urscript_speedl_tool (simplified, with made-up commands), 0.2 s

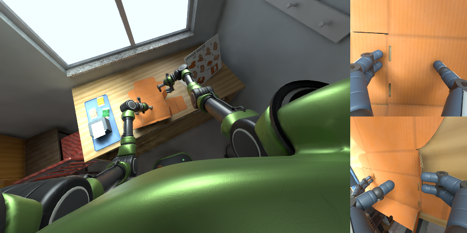R -95 790 579, -45 88 -15, 83 47 30, 44, tips 0 -33 129, 12 28 129, -12 29 129. L -249 846 433, -12 95 28, 95 3 31, 96, tips 0 57 145, 12 -55 147, -12 -58 146. Base. Camera 1647, 0 91 41, 100 0 0

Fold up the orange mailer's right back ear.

right: speedl(in_tool([0.006, -0.093, 0.041, 0.22, 0.02, 0.02]), a=5)
right: rq_move(169)
right: set_thumb([0.000, 0.000, 0.000])
right: set_index([0.000, 0.000, 0.000])
right: set_middle([0.000, 0.000, 0.000])
left: speedl(in_tool([-0.001, -0.004, -0.001, 0.00, -0.01, -0.01]), a=5)
left: rq_move(63)
left: set_thumb([0.000, 0.000, 0.000])
left: set_index([0.000, 0.000, 0.000])
left: set_middle([0.000, 0.000, 0.000])
set_base([0.000, 0.000, 0.00])
